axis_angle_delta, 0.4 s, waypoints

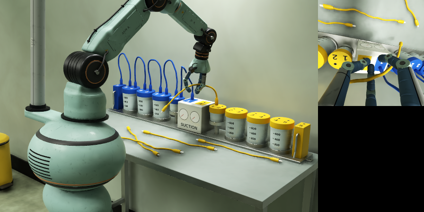R 589 -34 209, 0 17 -99, 30 94 16, 16, tips 0 -10 147, 24 14 146, -9 5 147. Base. Camera -986 -1175 676, 73 63 -27, 65 -76 0

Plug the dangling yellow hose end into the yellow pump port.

position: -2.8 3.3 -0.4; rotation: -0.49 0.86 -0.16 3.5; gripper: 1.6; thumb: 0.0 0.0 0.0; index: 0.0 0.0 0.0; middle: 0.0 0.0 0.0
